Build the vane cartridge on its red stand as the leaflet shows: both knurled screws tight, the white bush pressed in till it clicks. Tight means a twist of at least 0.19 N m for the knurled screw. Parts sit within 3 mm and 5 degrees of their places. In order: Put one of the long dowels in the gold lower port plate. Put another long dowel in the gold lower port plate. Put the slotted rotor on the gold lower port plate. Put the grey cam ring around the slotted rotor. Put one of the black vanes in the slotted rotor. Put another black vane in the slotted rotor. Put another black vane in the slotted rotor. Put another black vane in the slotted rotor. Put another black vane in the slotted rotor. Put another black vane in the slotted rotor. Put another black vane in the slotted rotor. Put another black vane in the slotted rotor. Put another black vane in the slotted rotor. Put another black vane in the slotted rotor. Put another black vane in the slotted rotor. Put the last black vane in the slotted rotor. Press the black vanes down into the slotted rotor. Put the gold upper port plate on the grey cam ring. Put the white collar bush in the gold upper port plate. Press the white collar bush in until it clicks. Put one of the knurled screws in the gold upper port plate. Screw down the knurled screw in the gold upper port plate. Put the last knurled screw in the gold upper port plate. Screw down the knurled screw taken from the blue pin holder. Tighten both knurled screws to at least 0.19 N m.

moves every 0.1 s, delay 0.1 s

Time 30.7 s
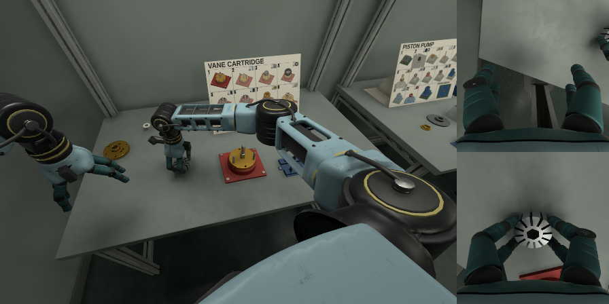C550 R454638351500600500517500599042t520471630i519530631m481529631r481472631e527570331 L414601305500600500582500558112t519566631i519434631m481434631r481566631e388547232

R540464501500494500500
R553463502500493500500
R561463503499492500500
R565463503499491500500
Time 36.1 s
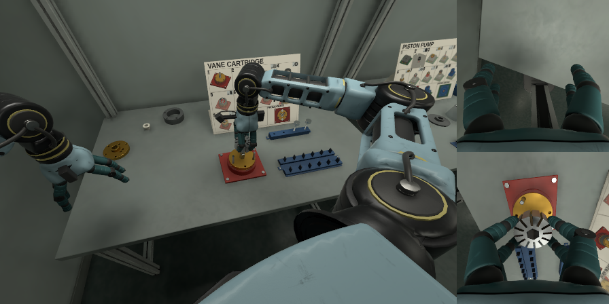C550 R511611354499600500487499599042t519471631i519530631m481529631r481472631e582557323 L414601305500600500582500558112t519566631i519434631m481434631r481566631e388547232

R500505498i502475492m502476492r502523492
R500505498i502475492m502476492r502523492
R499505499i502475492m502476493r502523493
R499505499i502475492m502476493r502523493
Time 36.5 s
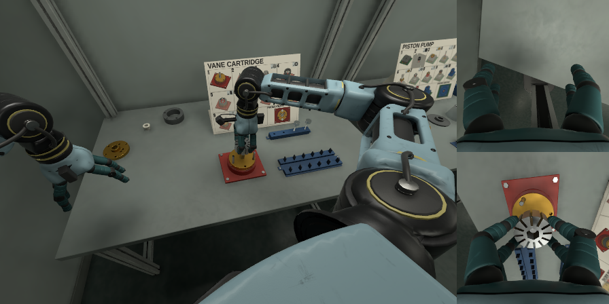C550 R511614354499600500487499599042t519471631i519530631m481529631r481472631e582557322 L414601305500600500582500558112t519566631i519434631m481434631r481566631e388547232

R500505499i502475492m502476493r502523493
R500505498i503475492m502476492r503523492
R500505498i503475492m503476492r503523492
R500505498i503475492m503476493r503523493
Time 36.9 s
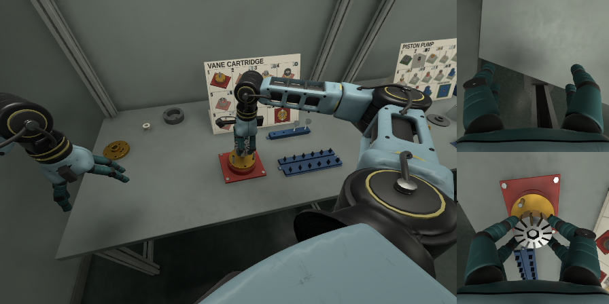C550 R511617354499600500487499599042t519471631i519530631m481529631r481472631e582558323 L414601305500600500582500558112t519566631i519434631m481434631r481566631e388547232

R500505498i503475492m503476493r503523493
R500505498i503475492m503476493r503523493
R500505498i503475492m503476492r503523492
R500505499i503475492m503476492r503523492
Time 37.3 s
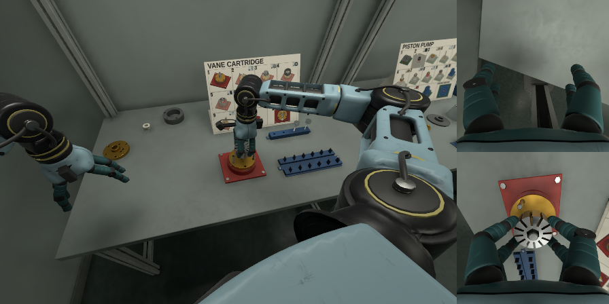C550 R511619354499600500487499599042t519471631i519530631m481529631r481472631e582558323 L414601305500600500582500558112t519566631i519434631m481434631r481566631e388547232

R500505499i503475492m503476493r503523493
R500505499i503475492m503476493r503523493
R500505498i503475492m503476493r503523493
R500505498i503475492m503476493r503523493
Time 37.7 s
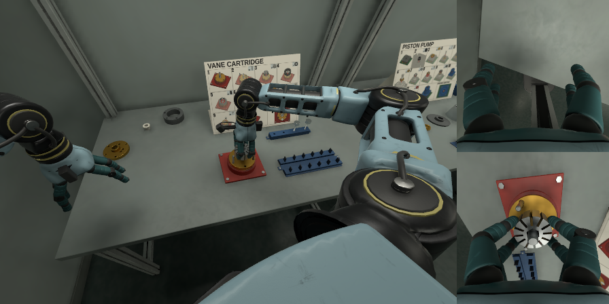C550 R511622354499600500487500599042t519471631i519530631m481529631r481472631e582559323 L414601305500600500582500558112t519566631i519434631m481434631r481566631e387547232

R500505498i503475492m503476493r503523493e497499502
R500505498i503475492m503476493r503523493e497499502
R499505499i503475492m503475492r503523493e497499502
R500505498i503475492m503475492r503523493
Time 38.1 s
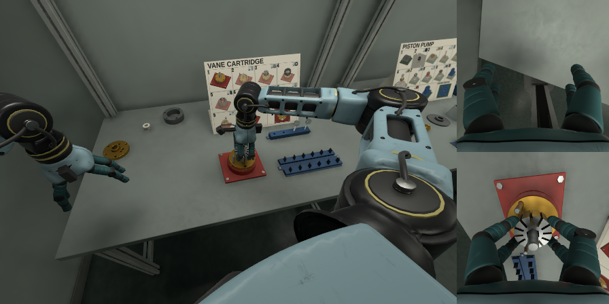C550 R511624354499600500487499599042t519471631i519530631m481529631r481472631e581559323 L414601305500600500582500558112t519566631i519434631m481434631r481566631e387547232

R500505498i503475492m503475492r503523493
R500504498i503475492m503476492r503523493
Ri503474492m503475492r503523493
Ri503474492m503475492r503523493
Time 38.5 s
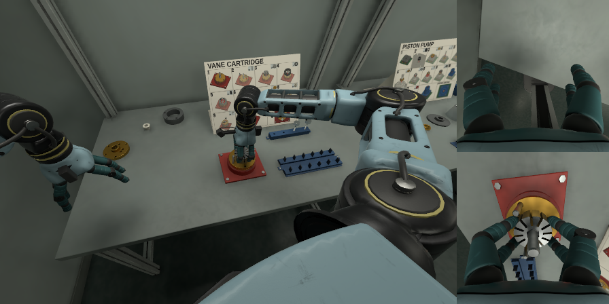C550 R511626354499600500487499599042t519471631i519530631m481529631r481472631e581559323 L414601305500600500582500558112t519566631i519434631m481434631r481566631e387547232

Ri503474492m503475492r503523493
Ri503474492m503475492r503523493
Ri503474492m503475492r503523493
R500498499i503474492m503475492r503523493
Ri503474492m503475492r503523493
Ri503474492m503475492r503523493
Ri503475492m503476492r503523493
R500499498t499513497i503478494m503479494r503520494
R500500498t499505499i501491498m501491498r501509498
Rt500499500i500501500m500501500r500499500
R499500498t500497500i500503500m500503500r500497500
Rt500495500i500504500m500504500r500495500
Rt500489500i500510500m500510500r500488500
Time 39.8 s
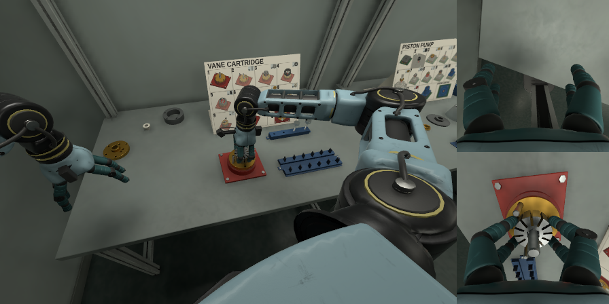C550 R511627354499600501487499599046t519469631i519532631m481531631r481470631e581559323 L414601305500600500582500558112t519566631i519434631m481434631r481566631e388547233

R500500499i500510500m500511500r500489500
Ri500507500m500508500r500492500
Rt500498500i500502500m500503500r500497500
hold
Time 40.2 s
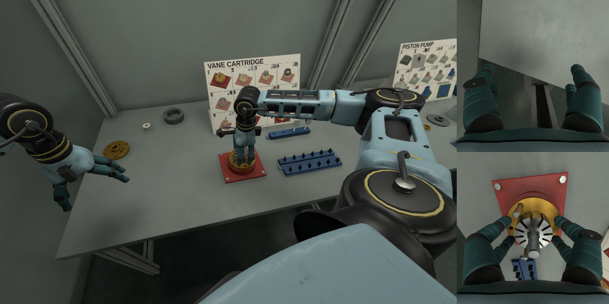C550 R511627354499600501487499599065t519459631i519541631m481541631r481459631e581559323 L414601305500600500582500558112t519566631i519434631m481434631r481566631e388547233

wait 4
R500498499
R500492499
R500484499
R500472499
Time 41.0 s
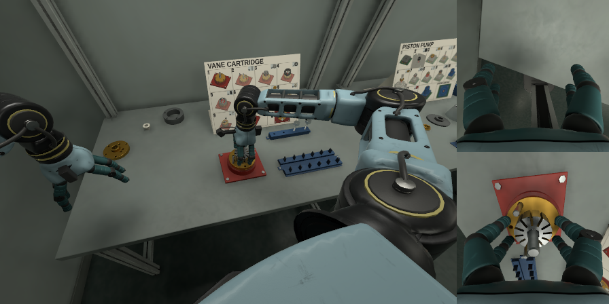C550 R511626354499600501487499599066t519459631i519541631m481542631r481459631e581559323 L414601305500600500582500558112t519566631i519434631m481434631r481566631e388547233

R500462498
R499455498
R499453498499500499500
R500459499
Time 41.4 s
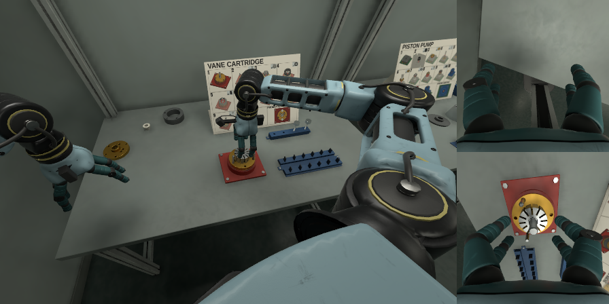C550 R511613354499600501487499599066t519459631i519541631m481542631r481459631e582557323 L414601305500600500582500558112t519566631i519434631m481434631r481566631e388547233

R500467499
R500479499
R500489499
hold
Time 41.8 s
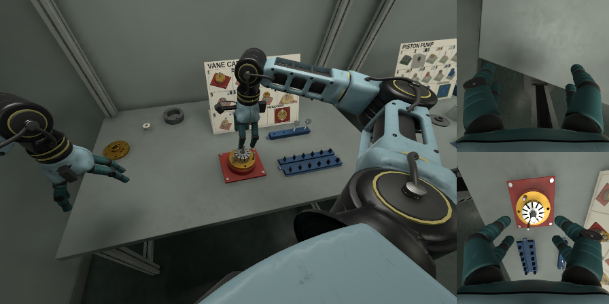C550 R511603354500600500487500599066t519459631i519541631m481542631r481459631e582555323 L414601305500600500582500558112t519566631i519434631m481434631r481566631e388547233

hold
hold
B501500498
B504500492
B508500481
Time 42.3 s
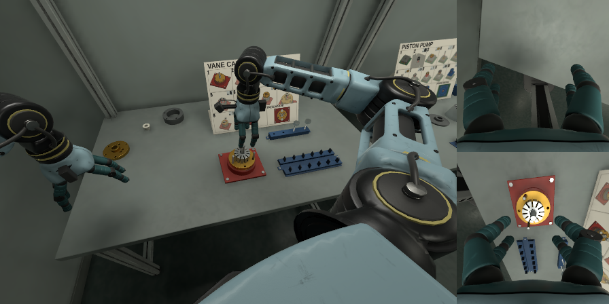C550 R511602354500600500487500599066t519459631i519541631m481542631r481459631e581555324 L414601305500600500582500558112t519566631i519434631m481434631r481566631e388547232

B513500469
B518500458
B523499448
B527499440
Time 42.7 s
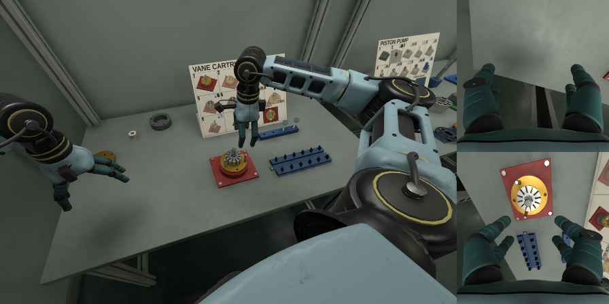C550 R511603354500600500487500599066t519459631i519541631m481542631r481459631e580555324 L414601305500600500582500558112t519566631i519434631m481434631r481566631e388547230

B530499432
R500499499 B532498426
B534498421
B536498419
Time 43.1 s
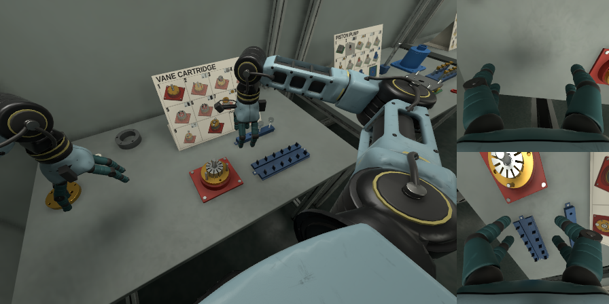C550 R511602354500600500487500599066t519459631i519541631m481542631r481459631e580555324 L414601305500600500582500558112t519566631i519434631m481434631r481566631e389547228

B536498417
B536498418
B535498421
B533498425
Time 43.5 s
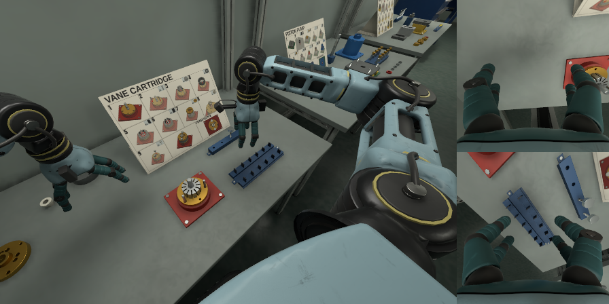C550 R511602354500600500487500599066t519459631i519541631m481542631r481459631e580555324 L414601305500600500582500558112t519566631i519434631m481434631r481566631e389547228

B530498431
B527499438
B523499447
B519500457
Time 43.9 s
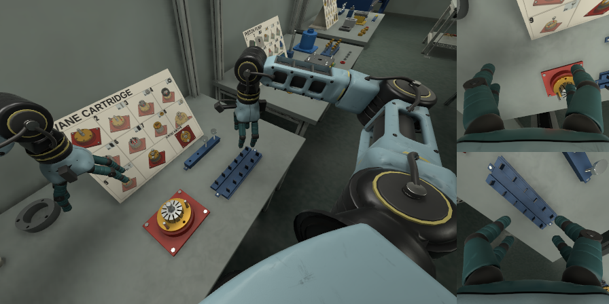C550 R511603353500600500487500599066t519459631i519541631m481542631r481459631e580555323 L414601305500600500582500558112t519566631i519434631m481434631r481566631e388547229

B514500468
B509500479
B504500490
hold
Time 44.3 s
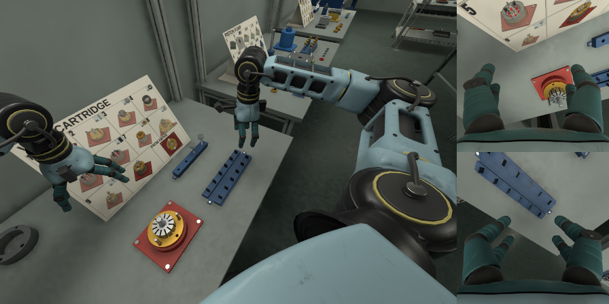C550 R511603353500600500487500599066t519459631i519541631m481542631r481459631e582555323 L414601305500600500582500558112t519566631i519434631m481434631r481566631e388547232

hold
hold
hold
hold
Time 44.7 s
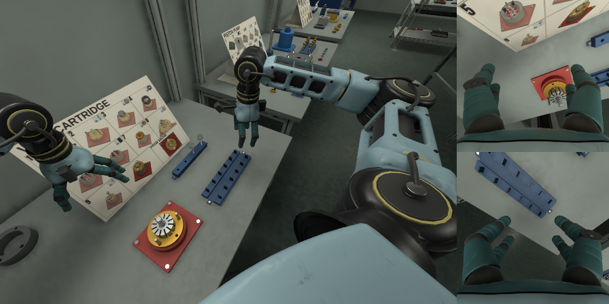C550 R511602354500600500487500599066t519459631i519541631m481542631r481459631e581555324 L414601305500600500582500558112t519566631i519434631m481434631r481566631e388547233

hold
hold
R501502499500504500500t500505500i500495500m500495500r500505500 L493501490
R503506500500509500500t500513500i500488500m500487500r500512500 L484502482
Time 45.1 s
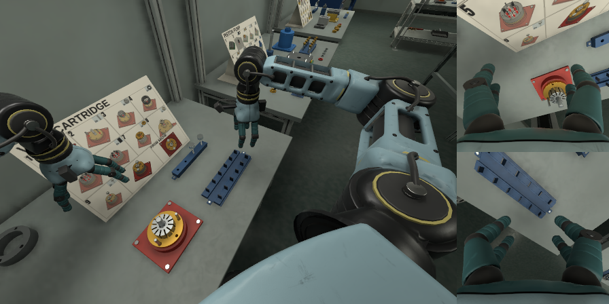C550 R511602354500600500487500599066t519459631i519541631m481542631r481459631e581555323 L414601305500600500582500558112t519566631i519434631m481434631r481566631e388547233

R504518502500517500500i500488500r500512500 L473504471
R505529502500522500500t500512500i500488500m500488500r500512500 L464505464
R507542503501528500500t500512500i500488500m500488500r500512500 L453506460
R508548503501531500500t500511500i500488500m500488500r500512500 L444507460
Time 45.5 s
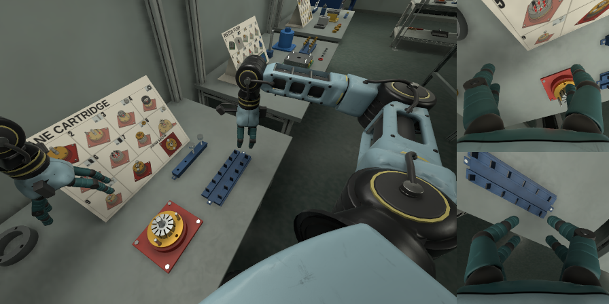C550 R513609355500600499507501600039t519473631i519528631m481529631r481471631e582556323 L405603296500600501582500558112t519566631i519434631m481434631r481566631e383548224

R508547503501530500500t500510500i500488500m500488500r500512500 L437509463
R507541502500527500500t500502500i500496499m500496499r500504499 L434511468
R505532502501521500500t500507497i500488496m500489496r500511496 L433518475499501500500
R503523501501515500500t500502499i500496499m500497499r500504499 L434526482
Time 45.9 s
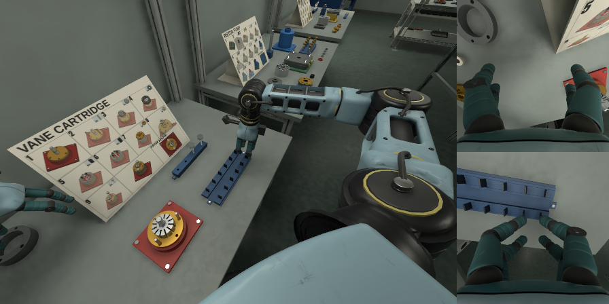C550 R515625356500600499540500592018t519483631i519517631m481518631r481482631e583559322 L384606285501600501582499558112t519566631i519434631m481434631r481566631e379550209

R501513500t500508498i500488497m500489497r500512497 L434532487
Rt500510496i500484493m500484493r500516493 L435534489
R501501499500501500500t500499501i500500501m500500501r500500501 L436533491e501508511
Rt500503500i500495499m500495499r500505499 L439532492
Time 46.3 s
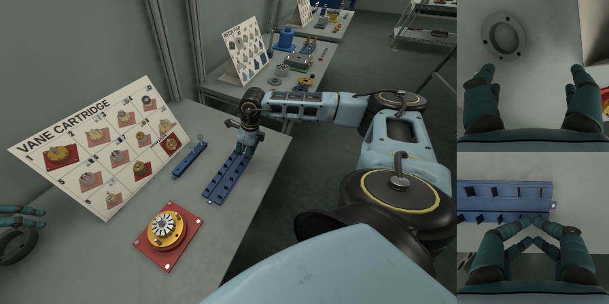C550 R515629357500600500549500587000t519492628i519505627m481506627r481494627e583560322 L361616280502600500582499557112t519566631i519434631m481434631r481566631e378554205

Rt500494503i500510504m500508504r500492504 L446529493
Rr500493503 L456525495
L469521496
L482518498
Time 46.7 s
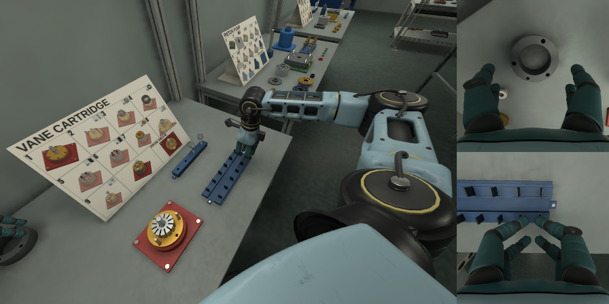C550 R516629357500600500549500587009t519487630i519512630m481512630r481488630e583560322 L344626278502600500582499557112t519566631i519434631m481434631r481566631e380557211

L492511500
hold
L500501500
R500500499
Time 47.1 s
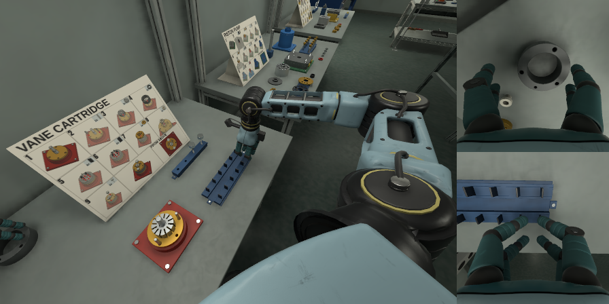C550 R516629357500600500549500587012t519486631i519514631m481514631r481486631e583560322 L340630278501600500582499557112t519566631i519434631m481434631r481566631e380559214

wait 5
L502499500
R501499500
hold
hold
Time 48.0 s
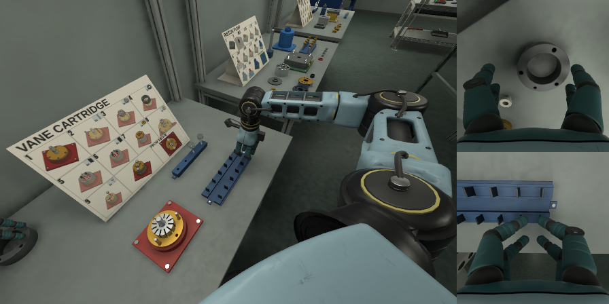C550 R516629357500600500549500587012t519486631i519514631m481514631r481486631e583560322 L340630278500600500582500557112t519566631i519434631m481434631r481566631e380559214

R501500499
hold
hold
L506501503
L511505507
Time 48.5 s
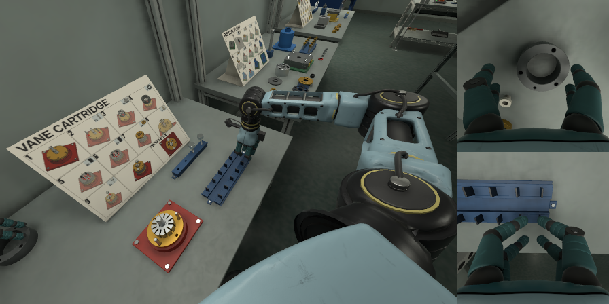C550 R516629357500600500549500587012t519485631i519514631m481514631r481486631e583560322 L341630278500600500582500557112t519566631i519434631m481434631r481566631e380559214

L513513508
L510520506
L506522502
R500499499 L502518500
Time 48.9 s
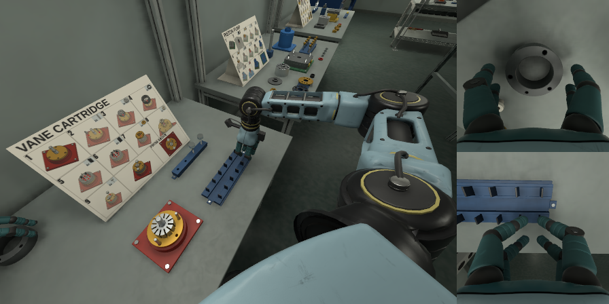C550 R516629357500600500549500587012t519486631i519514631m481514631r481486631e583560322 L344634281500600500582500557112t519566631i519434631m481434631r481566631e381561216

L501511499
hold
hold
hold
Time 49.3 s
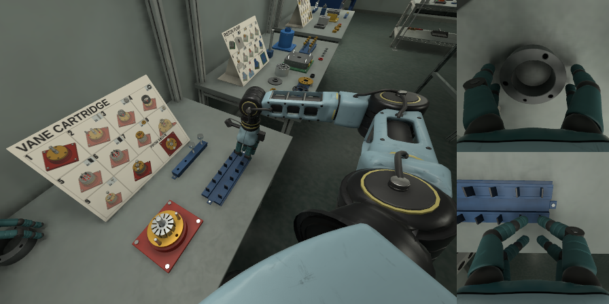C550 R516629357500600500549500587012t519485631i519514631m481514631r481486631e583560322 L344638281500600500582500557112t519566631i519434631m481434631r481566631e381563217

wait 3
Lt500495500i500505500m500505500r500495500
L500499500
Lt500495500i500505500m500505500r500495500
Lt500495500i500505500m500505500r500495500
Lt500495500i500505500m500505500r500495500
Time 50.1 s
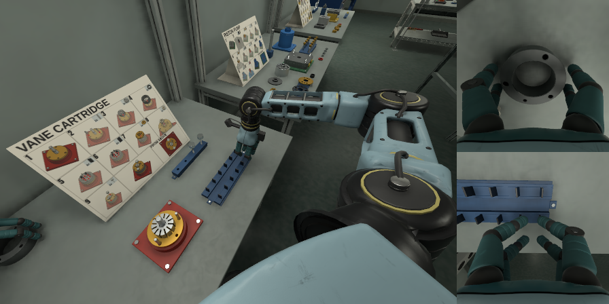C550 R516629357500600500549500587012t519486631i519514631m481514631r481486631e583560322 L344638281500600500582500557107t519561631i519439631m481439631r481561631e381563217

Lt500495500i500505500m500505500r500495500
Lt500496500i500504500m500504500r500496500
Lt500496500i500504500m500504500r500496500
Lt500496500i500504500m500504500r500496500
Lt500501500i500504500m500504500r500496500
Lt500497501i500505501m500505501r500495501
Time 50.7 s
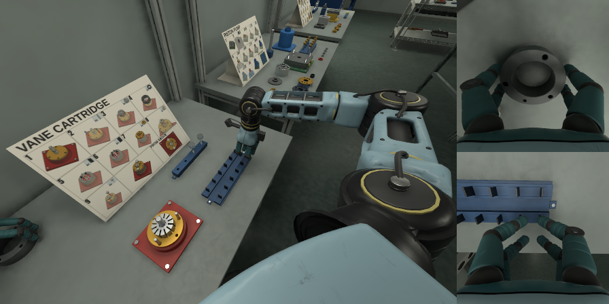C550 R516629357500600500549500587012t519485631i519514631m481514631r481486631e583560322 L344638281500600500582500557091t519554631i519447631m481446631r481554631e382563217

Lt500487501i500519501m500519501r500481501
Lt500477500i500532499m500533499r500467499
Lt500475500i500537498m500538498r500462498
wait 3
L502492499
L505484499500498501500
L514476500500495501500
L526471500501493500500
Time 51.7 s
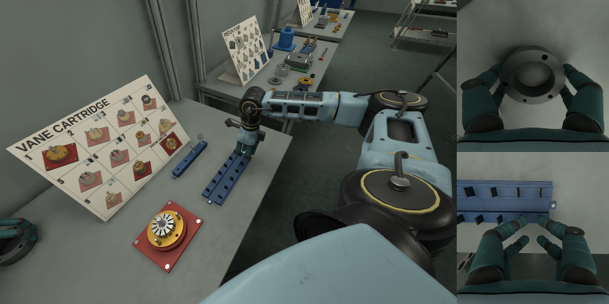C550 R516629357500600500549500587012t519486631i519514631m481514631r481486631e583560322 L345637281500600500582500557086t519551631i519449632m481448631r481552631e382562216

L542469501500491500500
L553471503500489500500
L561474504500487500500
L565477504500487499500
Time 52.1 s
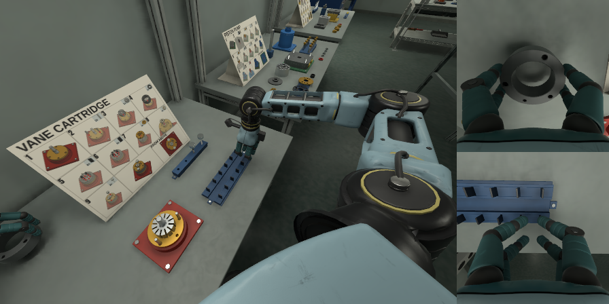C550 R516629357500600500549500587012t519485631i519514631m481514631r481486631e584560322 L356629282499600500576501565086t519551631i519449632m481448632r481552631e380558210

L566477504500487499500
L567478504500487499500
L567477504500487499500
L567478504500486499500
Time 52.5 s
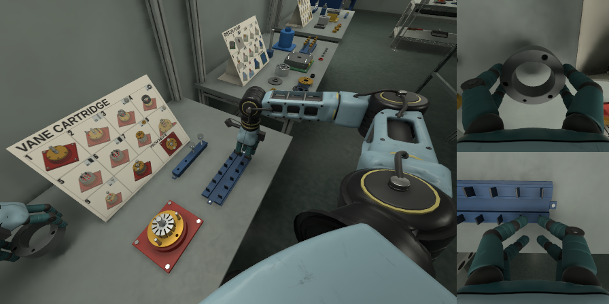C550 R516629357500600500549500587012t519485631i519514631m481514631r481486631e583560322 L377623283499600500565501576086t519551631i519449632m481448632r481552631e379556207

L566477504500486499500e502491515
L566478504500487499500e503491520
L566477504500487499500e505491524
L567478503500487499500e507494529
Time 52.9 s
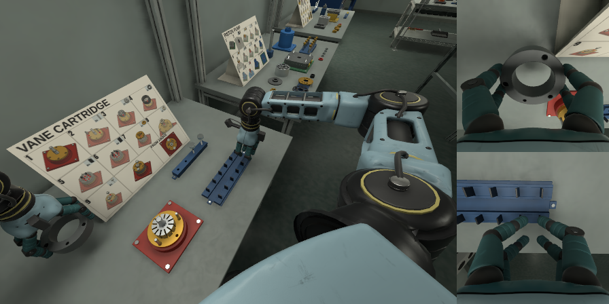C550 R516629357500600500549500587013t519485631i519514631m481514631r481486631e583560322 L399617285499600500552500586086t519551631i519449632m481448632r481552631e379554210

L567478503500487499500e509494532
L567478503500487499500e512492536
L567480504500487499500e514491538
L567482505500487499500e518491541
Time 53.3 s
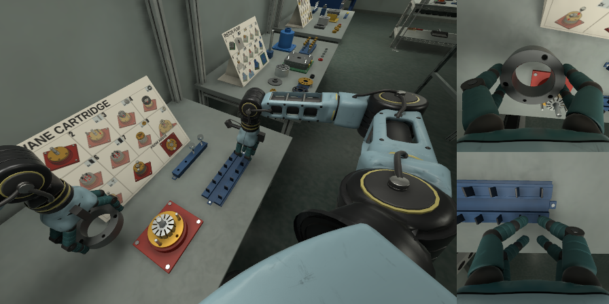C550 R516630357500600500549500587013t519485631i519514631m481514631r481486631e583560322 L421611286499600500538500593086t519551631i519449632m481448632r481552631e382552220

Re498500501 L565487505500487499500e522494542
L560493506500488500500e523497541
L547505504500490499500e522502534
L533516503500493499500
